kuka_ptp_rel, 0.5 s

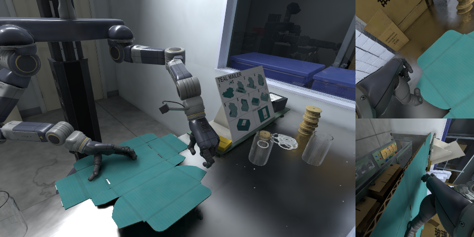R joints 76 34 -110 108 35 -31 -70, 489 -72 748, 81 -1 -58, 2 100 2, 96, tips 10 -37 105, 14 131 105, 3 130 108, -13 131 105, -31 124 84. L joints 17 90 -97 47 81 -51 23, 720 116 854, -1 0 -100, -98 20 1, 30, tips 15 -16 107, 16 -78 107, 6 -44 74, -10 -40 66, -21 -39 60. Torso joints 466. Base. Camera 1018 -271 1275, -63 60 -49, 67 74 5

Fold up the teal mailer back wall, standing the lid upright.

R: PTP_REL {A1 -0.22, A2 0.13, A3 0.15, A4 -0.27, A5 0.25, A6 0.18, A7 -0.08}
R: SET_thumb({thumb_x 6.1, thumb_y 0.3, thumb_z 0.7})
R: SET_index({index_x 3.0, index_y -0.8, index_z 1.1})
L: PTP_REL {A1 -0.17, A2 -0.02, A3 -0.08, A4 -0.25, A5 -0.10, A6 -0.03, A7 0.08}
L: GRIP(40.8)
L: SET_thumb({thumb_x -8.8, thumb_y 11.1, thumb_z 5.9})
L: SET_middle({middle_x -1.0, middle_y -1.9, middle_z 8.4})
L: SET_ring({ring_x -0.9, ring_y -1.1, ring_z 6.6})
L: SET_little({little_x -0.3, little_y -1.0, little_z 5.9})
